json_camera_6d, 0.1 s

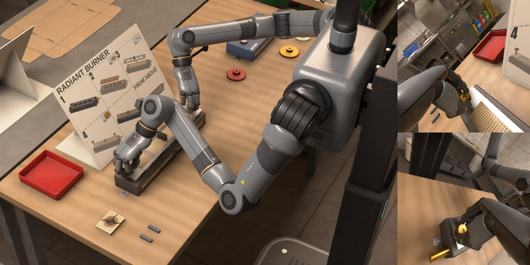R -24 -93 2100, -1 73 68, 23 67 -71, 18, tips 16 28 124, 25 63 125, 6 61 124, -13 40 62. L -210 106 1889, -1 72 69, 77 -44 47, 18, tips 17 -28 123, 25 -62 125, 6 -62 124, -13 -40 61. Camera 2277, 0 -73 -69
{"right": {"position": [-0.024, -0.093, 2.100], "rotation": [0.972, -0.154, 0.176, 0.234, 0.666, -0.708], "gripper": 0.018, "thumb": [0.016, 0.028, 0.124], "index": [0.025, 0.063, 0.125], "middle": [0.006, 0.061, 0.124], "ring": [-0.013, 0.040, 0.062]}, "left": {"position": [-0.210, 0.106, 1.889], "rotation": [-0.643, -0.536, 0.547, 0.766, -0.441, 0.468], "gripper": 0.018, "thumb": [0.017, -0.028, 0.123], "index": [0.025, -0.062, 0.125], "middle": [0.006, -0.062, 0.124], "ring": [-0.013, -0.040, 0.061]}}

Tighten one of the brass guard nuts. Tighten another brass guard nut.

{"right": {"position": [-0.025, -0.093, 2.099], "rotation": [0.982, 0.137, -0.133, -0.191, 0.672, -0.716], "gripper": 0.003, "thumb": [0.019, 0.047, 0.118], "index": [0.024, 0.051, 0.122], "middle": [0.006, 0.053, 0.121], "ring": [-0.013, 0.040, 0.059]}, "left": {"position": [-0.210, 0.106, 1.889], "rotation": [-0.263, -0.671, 0.693, 0.965, -0.180, 0.191], "gripper": 0.003, "thumb": [0.019, -0.047, 0.118], "index": [0.024, -0.052, 0.121], "middle": [0.006, -0.054, 0.121], "ring": [-0.013, -0.041, 0.059]}}
